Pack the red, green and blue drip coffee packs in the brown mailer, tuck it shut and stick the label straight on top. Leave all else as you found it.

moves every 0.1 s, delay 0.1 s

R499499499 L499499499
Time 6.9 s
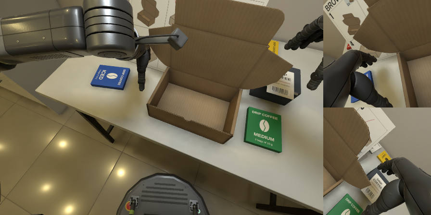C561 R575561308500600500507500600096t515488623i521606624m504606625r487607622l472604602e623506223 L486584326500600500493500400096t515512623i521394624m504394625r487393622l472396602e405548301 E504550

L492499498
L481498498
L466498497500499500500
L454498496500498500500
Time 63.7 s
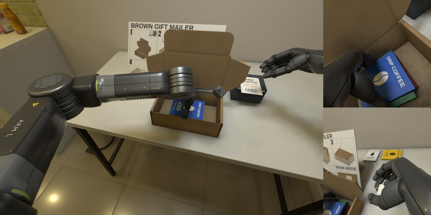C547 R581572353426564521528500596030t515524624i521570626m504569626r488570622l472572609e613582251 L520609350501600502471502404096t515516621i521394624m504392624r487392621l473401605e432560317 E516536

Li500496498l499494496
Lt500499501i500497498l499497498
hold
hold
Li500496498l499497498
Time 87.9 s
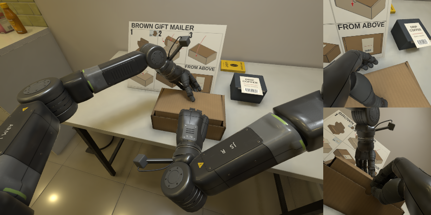C547 R515595324517568571516427566000t515540623i521551625m504549624r487551622l473553610e569541284 L528598358555570454468466411084t506502624i521402626m504402625r487402622l472402605e427563316 E516536

R497493488497500500500t500503500 L501505498508503505500t498502499m500499500
R498493489 L501506498508502504500t500503500i500499500m500499500r500498500l500499500
R499493491i500498499 L501508497508501502500t501502500m500499500
R499494493 L500508498507500500500t503502500
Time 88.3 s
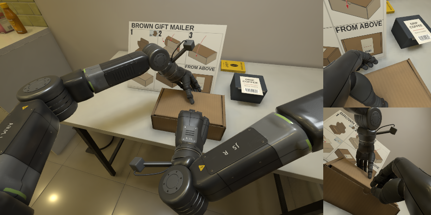C547 R514593319517571569517429569000t514541624i522551626m504549624r487551622l473553610e569540283 L528600358549577460467474409090t507506624i521401626m504401625r487400622l472400605e427562316 E516536

R499494494 L500509498505500499500t504501500
L500508498t503499501
Lt502497501
R501499499 L502505497
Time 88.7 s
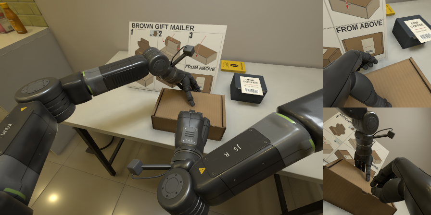C547 R514591318517571569517429569000t514541624i522551625m504549624r487551622l473553610e569540284 L528602359550579463467478408095t515510624i521400626m504400625r487400622l473401605e426563316 E516536

Rt501503499e500497500 Lt499494501
Ri499497499
Lt498492502
R502499500 L502502497t498491502
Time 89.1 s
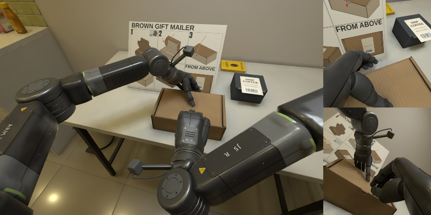C547 R514591318517571569517429569000t515541624i521551625m504549624r487551622l473553610e569539283 L528602359550578463466478408095t516511623i521400626m504400625r487400622l473401605e426563316 E516536

R512496503t500498500i500502500m500505501r500505500l499505500 L503493499t498491502e500494500
R524494507t500489501i500511501m500509501r500507500l497512500 L502482500t498490502e500489501
R538490511501501500500t500484501i500514501m500519501r500517500l499516500 L499469502e498485500
R546490515502501500500t500485501i500516500m500515500l500511500 L493463503502500500500t500498500i500502500m500502500r500502500l500503501e496485500
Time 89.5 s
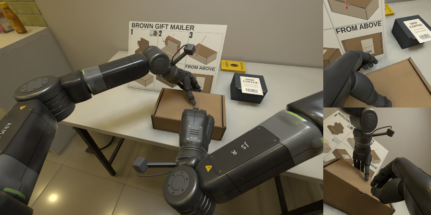C547 R519590319517571569517429569006t515535624i521556626m504556625r487556621l471560610e577536280 L528598359549579463467478408086t514502625i521400626m504400625r487400622l473401605e426559316 E516536

R552490518503501500500t500492500m500511500r500511500l501508500 L488464503503504500500t501496499i500508500m500508500r500508500l500507503e494485499
R553493519503500500500l501504500 L485472502505507502500t501493499i500511500m500512500r500511500l500512503
R554497521503500499500e543492471 L485481501507512503500t501492499i500510500m500512500r500511500l499513502
R554501523504501499500e544503471 L485489500509515505500t500490500i500510500m500512500r500511500l499511500
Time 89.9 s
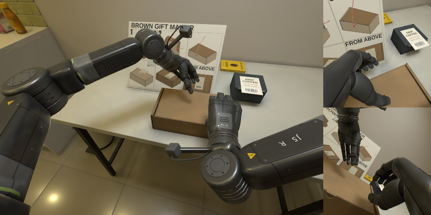C547 R536587326518569571517427566029t515525624i521569625m504569625r487569622l472570610e591532273 L524587360547580464463481409074t515497625i521408626m504407625r487407622l473410609e423555316 E516536

R552507525504501499500e544522472 L485495499510516505500t500489500i500511500m500512500r500512500
R551510526505502499500e544538472 L485494499511516505500t500489500i500511500m500512500r500512500l500507499
R549517525505502499500e538543474 L485496497511516505500t500490500i500511500m500512500r500512500l500510500
R547520525506501499500e528542477 L485495497510517505500t500491500i500512500m500511500r500512500l500506500
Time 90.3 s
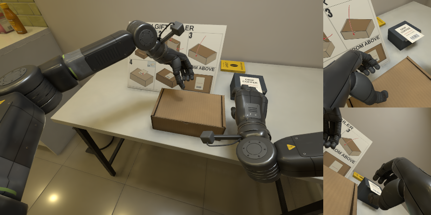C547 R559590337520564574517423562030t515524624i521569625m504570625r487570622l472571610e611542259 L516584360533589468444491418045t515483625i521422626m504424626r487423622l473424609e420554315 E516536

R545521525505501499500 L484495498510517505500t500491500i500506500m500506500r500506500l500505500
R541520523505501498500 L484494498510517505500t500497500i500506500m500504500r500505500
R531516518e507519492 L484495498510516505500t500496500
R522512512502500500500e506519492 L484495498511516505500t501496499i500505499m500503499
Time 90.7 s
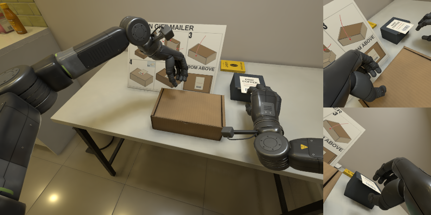C547 R576598347523559578516419557030t515524624i521569625m504570625r487570622l472571610e617552253 L510583360521594474427497432028t515475625i521432626m504433626r487432622l473430609e417553314 E516536

R513505506502500500500e504514494 L484495497511517505500t500498500i500501500m500501500
R505501502 L484495497511517505500t500499500
L484496497510517505500i500499500
L484496498510516505500
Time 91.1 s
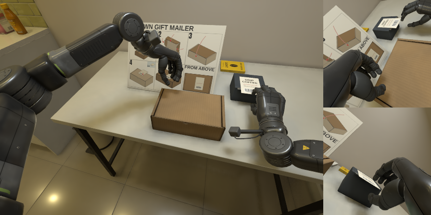C547 R581601349523557579516418555030t515524624i521569625m504570625r487570622l472571610e618556252 L504582360511598484415501447023t515473624i521434626m504434625r487433622l473431609e415553313 E516536

L485496497509515505500
L486496497509514504500
L489496497507512503500
L492497498505509502500
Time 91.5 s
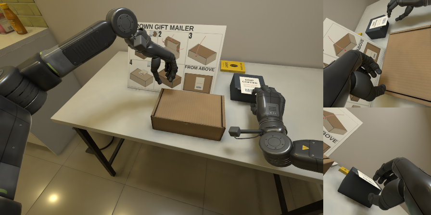C547 R581601349523557579516418555030t515524624i521569625m504570625r487570622l472571610e618556252 L497581360502600497405501468024t515473625i521434625m504434626r487433622l473431609e412552312 E516536

L495498499
L498499499501501501500
hold
L500499499
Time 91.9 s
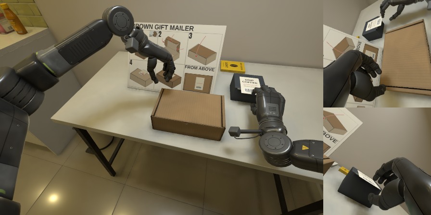C547 R581601349523557579516418555030t515524624i521569625m504570625r487570622l472571610e618556252 L496580360500600500404500474024t515473625i521434625m504434626r487433622l473431609e412552312 E516536

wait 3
R499498499
hold
hold
R502500508
R504502517
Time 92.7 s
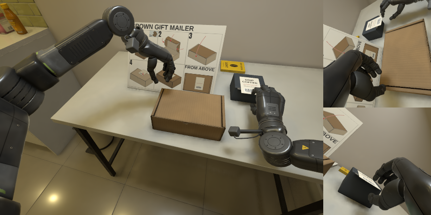C547 R580600350523557579516418555030t515524624i521569625m504570625r487570622l472571610e618556252 L496580360500600500404500474024t515473625i521434625m504434626r487433622l473431609e412552312 E516536

R506502523
R506501522e492500511
R505499518
R504498513
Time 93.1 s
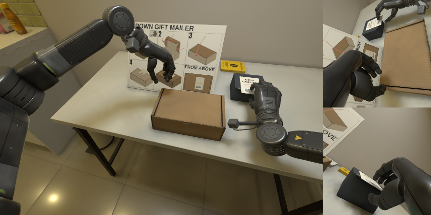C547 R583601358523557579516418555030t515524624i521569625m504570625r487570622l472571610e616556255 L496580360500600500404500474024t515473625i521434625m504434626r487433622l473431609e412552312 E516536

R503498507
hold
hold
Rt500503500i500497500m500497500r500497500l500497500
Rt500505500i500495500m500495500r500495500l500495500
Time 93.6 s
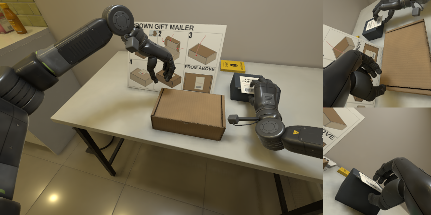C547 R584601361523557579516418555029t515525624i521569625m504569625r487569622l472571610e614556256 L496580360500600500404500474024t515473625i521434625m504434626r487433622l473431609e412552312 E516536

Rt500505500m500495500r500495500l500494499
Rt500505500i500495500m500495500r500495500l501494499
Rt500504500i500495500m500495500r500495500l501494500
Rt500504500i500495500m500495500r500495500l500495500
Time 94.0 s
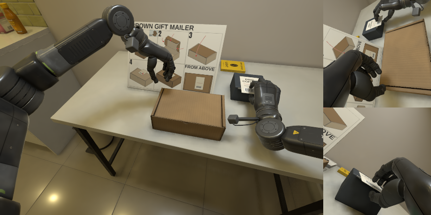C547 R584601361523557579516418555018t515530624i521564625m504563625r487564622l472564609e614556256 L496580360500600500404500474024t515473625i521434625m504434626r487433622l473431609e412552312 E516536

Rt500504500i500495500m500495500r500495500l500496500
Rt500504500i500495500m500495500r500495500l500495500
Rt500504500i500495500m500495500r500495500l500495500
Rt500505500i500494500m500494500r500495500l500495500
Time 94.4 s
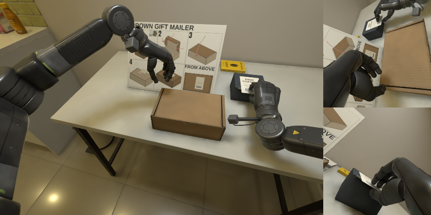C547 R584601361523557579516418555006t515535624i521557626m504557626r487557622l472557609e614556256 L496580360500600500404500474024t515473625i521434625m504434626r487433622l473431609e412552312 E516536

Rt500505500i500494500m500494500r500495500l500496500
Rt500502499i500498499m500498499r500495500l500496500
Rt501506498i499497498m500498498
Rt501511496i499496497m500497497
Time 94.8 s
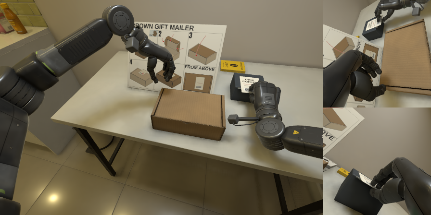C547 R584601361523557579516418555003t515536625i521554626m504555626r487551622l472552609e614556257 L496580360500600500404500474024t515473625i521434625m504434626r487433622l473431609e412552312 E516536

Rt501512496i499495498r501498499
Ri500495498m501496498r501497499l500499500
Ri500494498r501496498
Rt501508497
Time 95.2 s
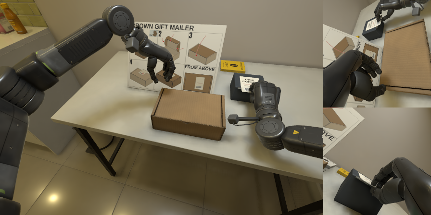C547 R584600361523557579515418555000t515540623i521554625m504555625r487552622l472551609e614556257 L496580360500600500404500474024t515473625i521434625m504434626r487433622l473431609e412552312 E516536

hold
hold
R499495498
R499489497
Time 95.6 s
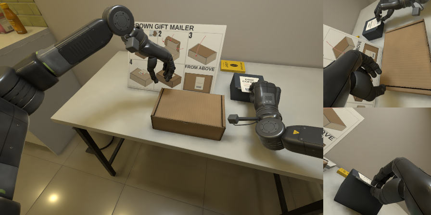C547 R584600361523557579515418555000t515539623i521554625m505554625r488552622l472551609e614556257 L496580360500600500404500474024t515473625i521434625m504434626r487433622l473431609e412552312 E516536

R498482495
R498477493e503486496
R498474492r500499500
R498473492
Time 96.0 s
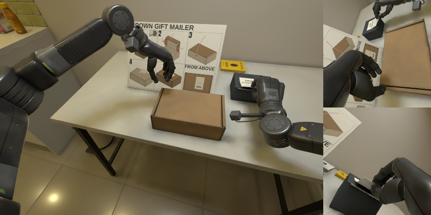C547 R583593359523557579516418555000t515541623i521553625m505553625r488548621l472551609e616551254 L496580360500600500404500474024t515473625i521434625m504434626r487433622l473431609e412552312 E516536

R498469492
R497465491e504482492
R491467490e501481495
R481472488501500500500e497485501
